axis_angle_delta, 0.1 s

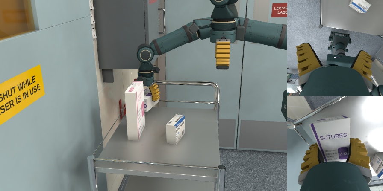R 732 -173 78, 0 -1 -100, -97 23 0, 58. L 440 152 316, 0 0 -100, 0 -100 0, 87. Camera 483 1037 541, 20 -92 -34, -98 -20 -4

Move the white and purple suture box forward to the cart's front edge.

right position: -3.4 0.3 1.4; rotation: 0.00 0.00 1.00 2.0; gripper: 4.9
left position: 0.0 0.0 0.0; gripper: 8.7
